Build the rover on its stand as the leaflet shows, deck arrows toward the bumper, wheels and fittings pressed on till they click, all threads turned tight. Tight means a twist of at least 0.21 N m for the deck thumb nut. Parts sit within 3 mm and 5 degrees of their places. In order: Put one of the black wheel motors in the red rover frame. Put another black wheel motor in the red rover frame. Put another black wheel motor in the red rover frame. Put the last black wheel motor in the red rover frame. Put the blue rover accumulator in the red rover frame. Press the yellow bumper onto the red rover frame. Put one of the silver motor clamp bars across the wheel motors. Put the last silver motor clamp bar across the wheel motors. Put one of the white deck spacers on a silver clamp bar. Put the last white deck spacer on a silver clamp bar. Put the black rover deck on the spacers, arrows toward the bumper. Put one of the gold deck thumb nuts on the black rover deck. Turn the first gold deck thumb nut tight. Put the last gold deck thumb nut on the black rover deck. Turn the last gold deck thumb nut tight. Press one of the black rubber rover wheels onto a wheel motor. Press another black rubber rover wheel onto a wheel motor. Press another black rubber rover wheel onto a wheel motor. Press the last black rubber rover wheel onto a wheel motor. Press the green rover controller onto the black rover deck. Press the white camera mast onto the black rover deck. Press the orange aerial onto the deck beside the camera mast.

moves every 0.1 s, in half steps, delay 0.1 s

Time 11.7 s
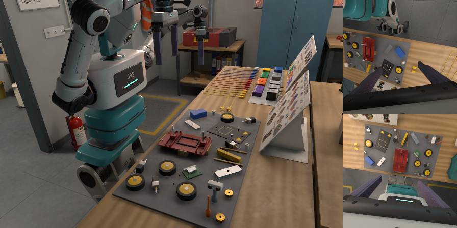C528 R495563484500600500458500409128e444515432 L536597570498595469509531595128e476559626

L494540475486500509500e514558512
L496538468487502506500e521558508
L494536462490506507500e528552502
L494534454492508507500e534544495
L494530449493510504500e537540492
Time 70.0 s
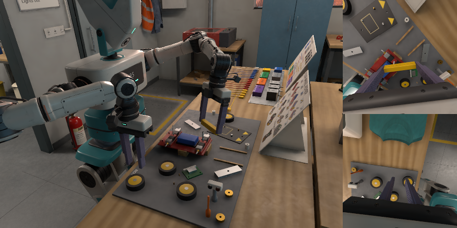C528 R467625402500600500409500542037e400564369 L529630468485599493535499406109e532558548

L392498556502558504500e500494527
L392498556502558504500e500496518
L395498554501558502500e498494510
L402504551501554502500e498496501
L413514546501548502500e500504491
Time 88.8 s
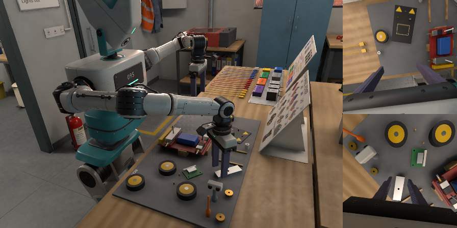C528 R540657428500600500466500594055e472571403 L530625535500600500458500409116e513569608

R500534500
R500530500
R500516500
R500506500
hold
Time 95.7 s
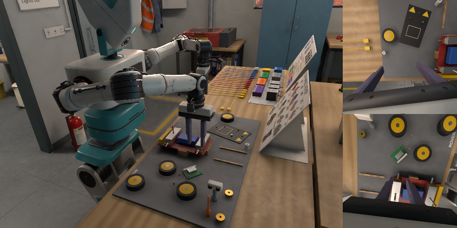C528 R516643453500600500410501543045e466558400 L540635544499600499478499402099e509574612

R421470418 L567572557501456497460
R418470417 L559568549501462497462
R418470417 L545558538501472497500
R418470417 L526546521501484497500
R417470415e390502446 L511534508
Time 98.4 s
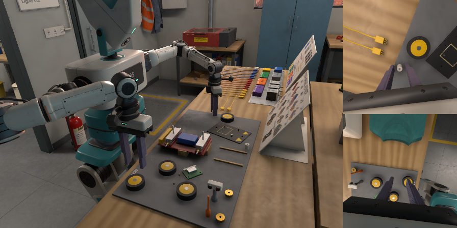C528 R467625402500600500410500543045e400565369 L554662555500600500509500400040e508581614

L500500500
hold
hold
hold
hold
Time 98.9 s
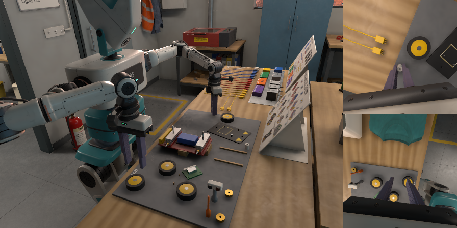C528 R467625402500600500410500543045e400565369 L554662555500600500509500400016e508581614

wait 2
L500490500
L497480499500502500500
L486476485500508500500
L473474466500514500500
L455470444501524502500e518482482
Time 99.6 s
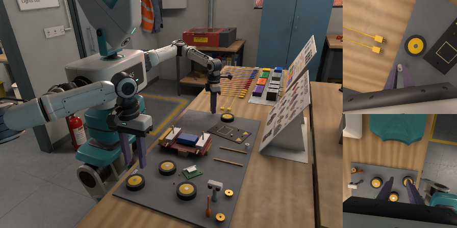C528 R467625402500600500410500543045e400565369 L550657552501600500504500400016e508580613

L441470426501532502500
L432470417500536500500
L428468415498538501500
L426468414499538503500
L425468412499538503500e548466433
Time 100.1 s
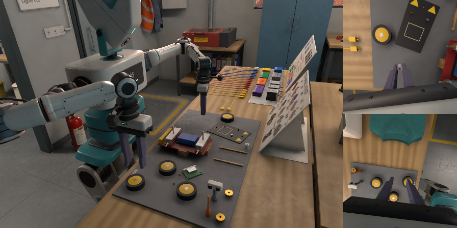C528 R467625402500600500410500543045e400565369 L532648529501600500470500405016e518574603

L427468411498538501500e546460420
L429466412498538501500
L427468413499538503500
L427468413499538503500
L427468413498538501500e523462391
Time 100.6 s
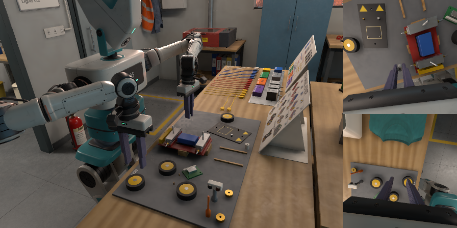C528 R468625402500600500410500543045e400565369 L512639505500600501438500422016e530564577

L430468414498538501500
L437472424498534501500
L448478438498526501500
L468494460498516501500
L483510477498510501500
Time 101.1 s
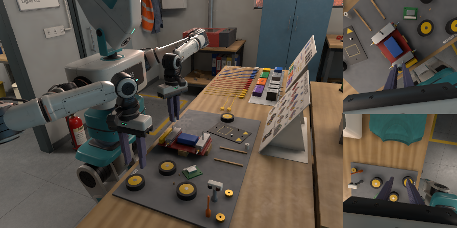C528 R467625402500600500410500543045e400565369 L497633487500600500419501442016e532558552

hold
L499504498
hold
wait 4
L504502498
L505506496
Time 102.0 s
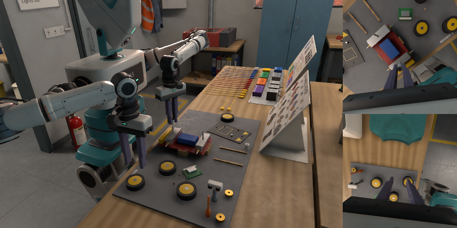C528 R467625402500600500410500543045e400565369 L496634485500600500418500443016e533559551

hold
L500504500
L500506500
L500508500
L500508500e498496496
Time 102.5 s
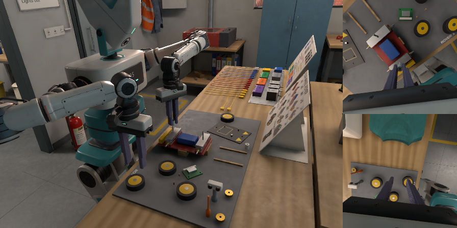C528 R467625402500600500410500543045e400565369 L497636485500600500418500443016e533560550

L500508500
hold
hold
hold
hold
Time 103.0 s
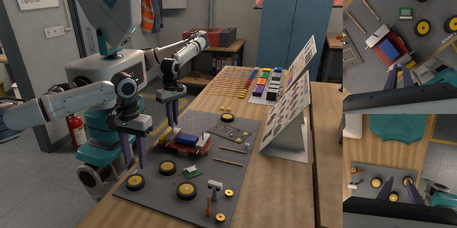C528 R467625402500600500410500543045e400565369 L497637485500600500418500443016e533559550

L500516500
L500532500
L500536500
L500530500
L500524500
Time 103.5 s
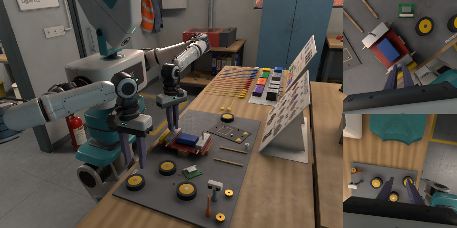C528 R467625402500600500410500543045e400565369 L497644485500600500418500443016e534563549

L500520500
L500512500
hold
hold
L500502500500500500514
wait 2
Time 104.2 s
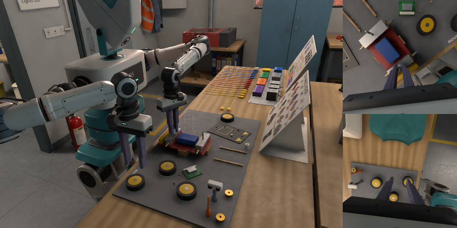C528 R467625402500600500410500543045e400565369 L497647485500600500418500443016e534564549

hold
hold
hold
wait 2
L502474499
L504444498500498500510
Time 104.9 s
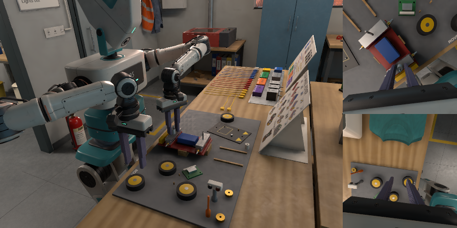C528 R468625402500600500410500543045e400565369 L497645485500600500418500443030e534564549

L519424498500492500500e489460519
L541422494501482502500e488460526
L575452484501466502500
L603490480502450499500
L617514480502444499500
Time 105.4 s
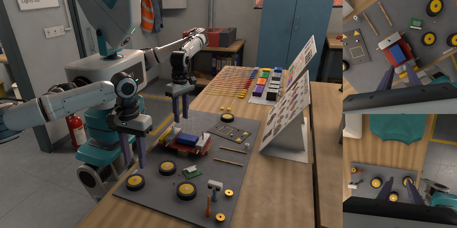C528 R467625402500600500410500543045e400565369 L512631482500600500435500424040e532558554

L618520479500444500500e504514500
L618522479499446498500e504512489
L619520476500446496500e504516480
L619522476501444497500e503518470
L618522477499444498500e503520461
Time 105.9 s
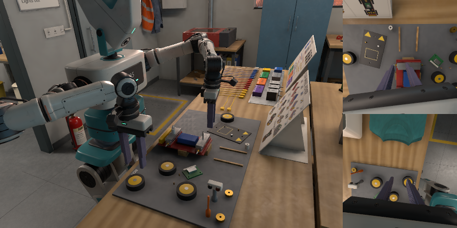C528 R467625402500600500410500543045e400565369 L545636477499600501482500402040e534563550

L618520477499444498500e500520453
L616524478499446498500
L605530479500452496500
L587538483500460496500
L558550488500474496500
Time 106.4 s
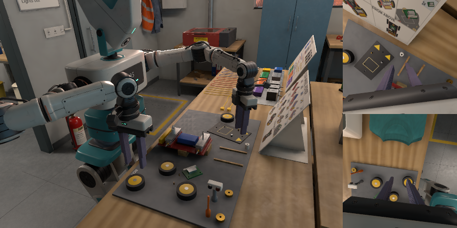C528 R468625402500600500410500543045e400565369 L574643472499600500529501404040e533571534

L531558492499486498500
L513550494
L503536496
L499518498
L500506500501500497500
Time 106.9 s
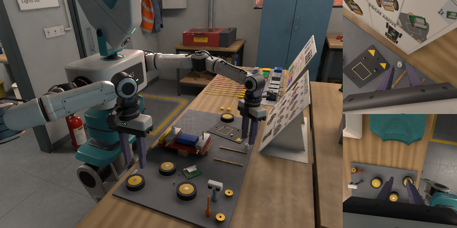C528 R467625402500600500410500543045e400565369 L578654471499600500535500406040e532578530

hold
hold
hold
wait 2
L500516500
L500532500e498508496
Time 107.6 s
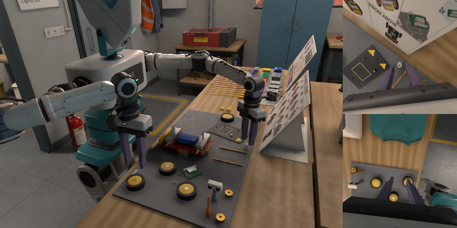C528 R467625402500600500410500543045e400565369 L578654471500600500535500406040e532579530

L500534500e498510496
L503524501
L501518502
L500512500
hold
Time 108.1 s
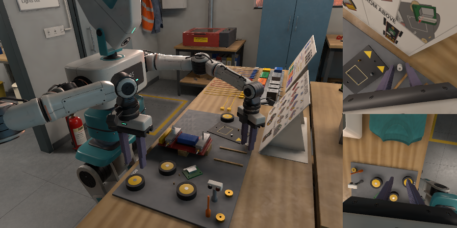C528 R467625402500600500410500543045e400565369 L578662471500600500534500406040e532582529

hold
L500500500500500500460
hold
hold
hold
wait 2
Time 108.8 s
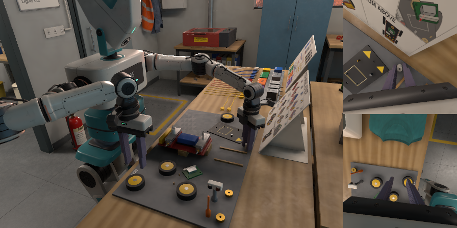C528 R467625402500600500410500543045e400565369 L578662471500600500535500406016e532582529

hold
hold
L500490500
L498478501500502500500
L482470500500508500500
L460464499500518500500
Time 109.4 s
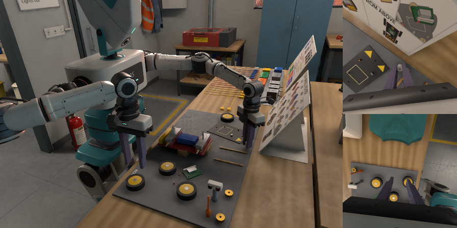C528 R468625402500600500410500543045e400565369 L576658471500600500532500405016e533579531

L434456501500530500500
L411452500501540502500e505456548
L400448499499546503500e502452541
L395446499502550504500
L395444499502550504500
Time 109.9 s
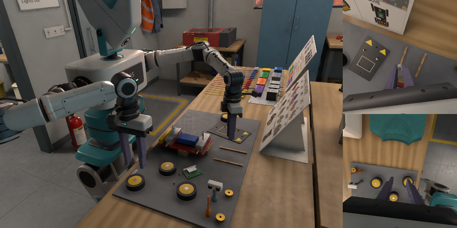C528 R467625402500600500410500543045e400565369 L553645470501600500495500400016e534567543

L397446498501548502500
L409452499501542502500e493468508
L424462499501536502500e492472502
L448484498501524502500
L471502500501512502500
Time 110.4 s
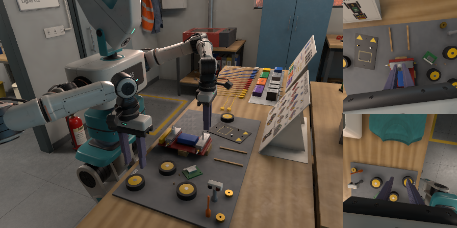C528 R467625402500600500410500543045e400565369 L531634470501600500460500408016e532560545

L488506499
L497504499499502503500
hold
L500500500500500500500
hold
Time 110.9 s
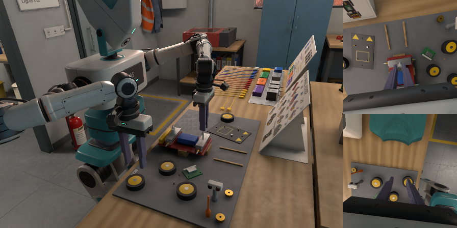C528 R468625402500600500410500543045e400565369 L530635470499600500458500409016e533561545

hold
hold
L500504500
L500508500
L500510500
L500510500
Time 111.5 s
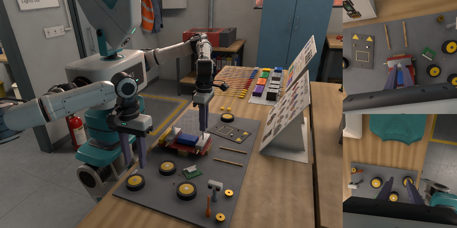C528 R467625402500600500410500543045e400565369 L530636470500600500458500409016e533562544

L500510500
L500508500
L500506500
hold
hold
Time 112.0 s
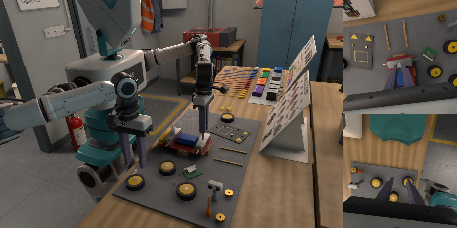C528 R467625402500600500410500543045e400565369 L529638470500600500458500409016e533563544

hold
L500516500
L500532500
L500536500
L500530500
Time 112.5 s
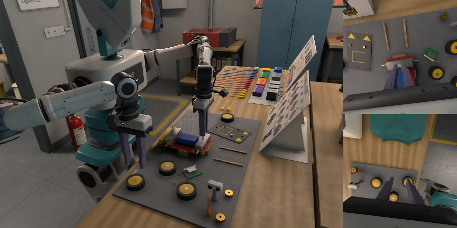C528 R468625402500600500410500543045e400565369 L529643470500600500458500409016e534565544

L500524500e501504497
L500518500
L500510500
hold
hold
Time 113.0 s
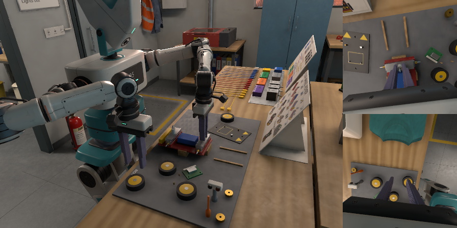C528 R467625402500600500410500543045e400565369 L529647470500600500458500409016e534566544

L500502500500500500514
hold
hold
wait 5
L500474500
L502446499500498500540
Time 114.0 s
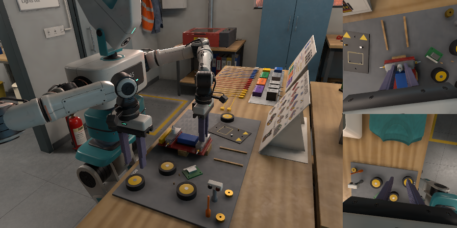C528 R467625402500600500410500543045e400565369 L529647470500600500458500409030e534566544

L507428505500484500540
L513428514500468500540
L521454521500454500540e493470519
L525484524500446500540e495478522
L525504526500440500540
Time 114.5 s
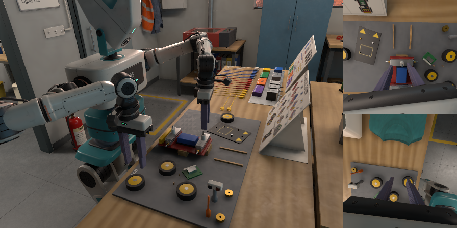C528 R467625402500600500410500543045e400565369 L533631473500600500484500401071e532558549

L524512526500440500540
L526516527500440500529
L525518526503440501500
L525518526503442501500e500500518
L527516525500442500500e499496521
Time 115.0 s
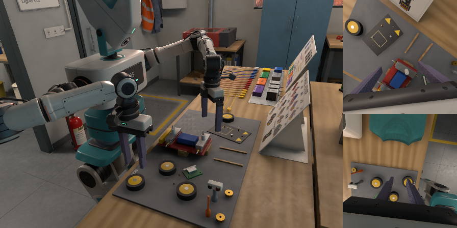C528 R467625402500600500410500543045e400565369 L540635480500600500540500408128e533559555

L525516526499440498500
L525516526500440500500
L525516526500440500500
L526518527502440499500e499500516
L526518527502442499500e498498514
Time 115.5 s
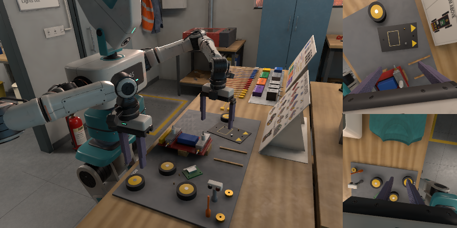C528 R468625402500600500410500543045e400565369 L547640488500600500583500445128e533560561

L527516525500442500500e499502516
L525516526500440500500e500506518
L525516526500440500500e499504516
L525516526500442500500e498500514
L525516526500442500500
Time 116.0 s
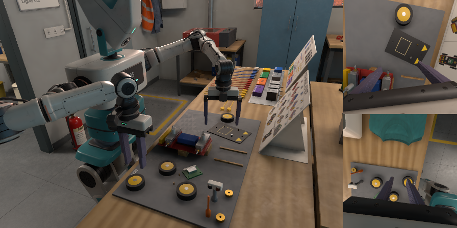C528 R467625402500600500410500543045e400565369 L554644495500600500600500499128e532560565

L525516526500440500500
L525518526500440500500
L525516526502440499500
L525518526502442499500
L525522524500446500500e499502507
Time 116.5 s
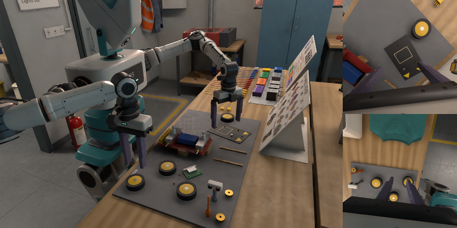C528 R467625402500600500410500543045e400565369 L561649502500600500585500553128e532563569

L521528521500454500500
L512528512500472500500
L504528505500488500500
L501518502
hold
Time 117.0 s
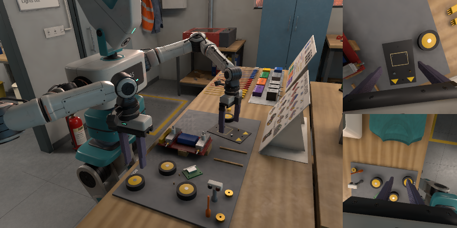C528 R467625402500600500410500543045e400565369 L565656506499600500566500575128e533565569

L500500500499500498500
hold
hold
hold
hold
L500514500
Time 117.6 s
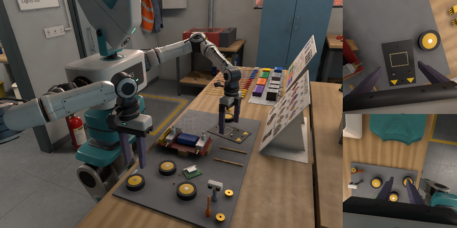C528 R467625402500600500410500543045e400565369 L565656506500600500566500575128e533565569

L502528499
L502532499
L502524499
L500516500
L500510500
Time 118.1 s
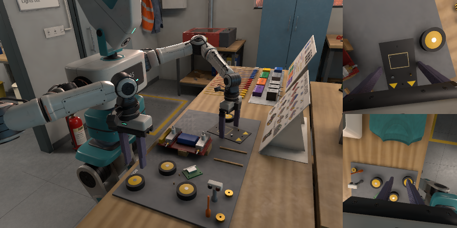C528 R467625402500600500410500543045e400565369 L565663506500600500566500575128e534568568

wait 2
L500500500500500500460
L500500500500500500460
L500500500500500500460
hold
L500500500500500500490
